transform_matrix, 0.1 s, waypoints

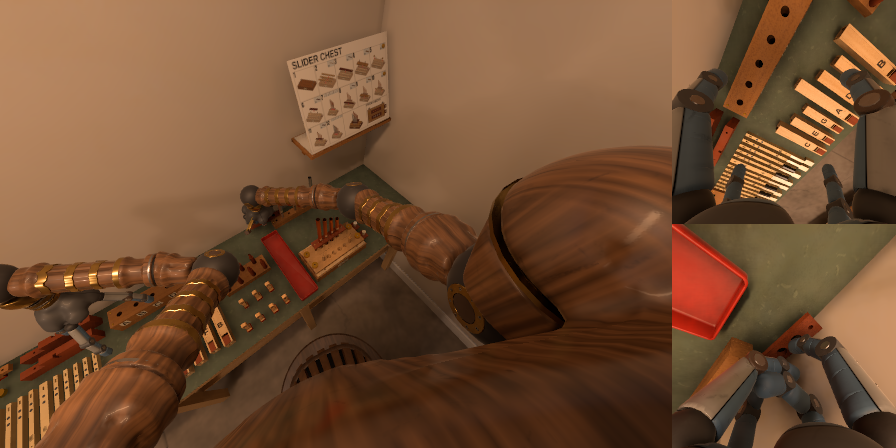R 831 33 809, 34 4 -94, 93 11 35, 0, tips 0 16 156, 23 -1 180, 0 -23 113, -23 -1 180. L 536 542 979, 0 0 -100, 0 -100 0, 195, tips 0 110 179, 110 0 179, 0 -110 179, -110 0 179. Base. Head -25 56. Camera 103 -29 1715, 50 -24 -83, -42 -91 0
right matrix: -0.120 0.931 0.343 0.831 0.993 0.113 0.041 0.033 -0.001 0.346 -0.938 0.809; gripper: 0.000; thumb: 0.000 0.016 0.156; index: 0.023 -0.001 0.180; middle: 0.000 -0.023 0.113; ring: -0.023 -0.001 0.180
left matrix: 1.000 0.000 -0.002 0.536 0.000 -1.000 -0.001 0.542 -0.002 0.001 -1.000 0.979; gripper: 0.195; thumb: 0.000 0.110 0.179; index: 0.110 0.000 0.179; middle: 0.000 -0.110 0.179; ring: -0.110 0.000 0.179
base: 0.000 0.000 0.000
head: -0.438 0.980

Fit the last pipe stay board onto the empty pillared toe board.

right matrix: -0.112 0.934 0.340 0.826 0.994 0.104 0.042 0.046 0.004 0.342 -0.940 0.827; thumb: 0.000 0.020 0.152; index: 0.008 -0.001 0.173; middle: 0.000 -0.026 0.114; ring: -0.007 -0.001 0.172
left matrix: 1.000 0.000 -0.001 0.536 0.000 -1.000 0.000 0.542 -0.001 0.000 -1.000 0.979
head: -0.435 0.980
